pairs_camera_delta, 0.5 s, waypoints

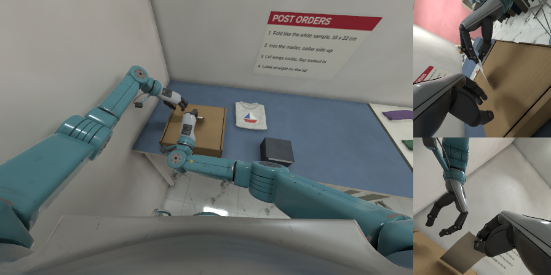R -58 -91 606, 18 -41 90, 15 -89 -43, 0, tips 15 41 124, 22 51 125, 4 53 125. L -141 -146 682, 10 26 96, -99 -10 13, 26, tips 16 -26 125, 21 -67 125, 4 -67 125. Base. Camera 620, 0 -56 -83

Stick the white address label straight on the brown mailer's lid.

R: position x=+0 y=-10 z=+8 rotation rx=+0.0 ry=+0.4 rz=+0.6 thumb thumb_x=+3 thumb_y=+14 thumb_z=-5 index index_x=-2 index_y=-10 index_z=-4 middle middle_x=+0 middle_y=-5 middle_z=-3 | L: position x=+1 y=-3 z=+2 rotation rx=-0.5 ry=-0.4 rz=+0.3 grip=-1 thumb thumb_x=+0 thumb_y=+0 thumb_z=+0 index index_x=+0 index_y=+0 index_z=+0 middle middle_x=+0 middle_y=+0 middle_z=+0 | base forward=+0 left=+0 turn_left=+0.0
